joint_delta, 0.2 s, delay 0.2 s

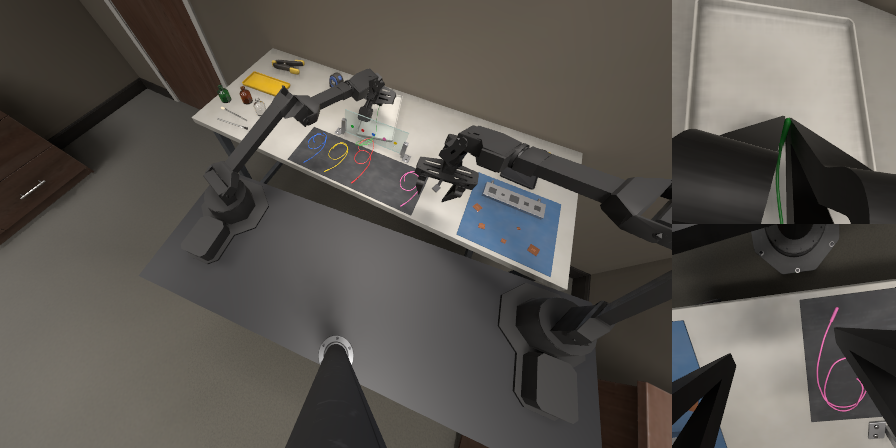R joints 58 19 89 2 74 56, 286 -101 123, -5 -1 -100, -2 100 -1, 66. L joints 26 64 31 -10 49 -156, 711 179 45, 58 -14 -81, -13 -99 7, 3. Camera -151 23 682, 39 16 -91, 38 -92 0

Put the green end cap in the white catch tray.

L500511524495466506497
